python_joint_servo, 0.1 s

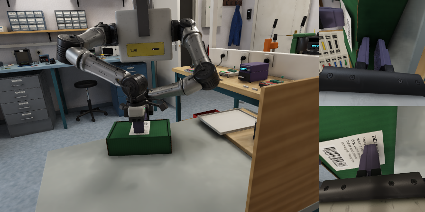R joints 84 12 -110 77 88 -68 -22, 561 -20 87, 1 0 -100, 100 -2 1, 0. L joints 59 12 -115 109 -11 -100 22, 430 -18 53, 91 -2 -42, -42 1 -91, 14. Torso joints 338. Camera 1248 66 429, -94 0 -34, 1 100 -5
right.servo_j([1.459, 0.209, -1.922, 1.347, 1.531, -1.179, -0.384])
right.gripper.move(0.000)
left.servo_j([1.032, 0.204, -2.007, 1.899, -0.189, -1.741, 0.389])
left.gripper.move(0.014)
torso.move(0.338)

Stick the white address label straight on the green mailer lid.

right.servo_j([1.464, 0.226, -1.957, 1.440, 1.515, -1.156, -0.306])
left.servo_j([1.030, 0.204, -2.008, 1.902, -0.187, -1.743, 0.389])
left.gripper.move(0.013)
torso.move(0.336)
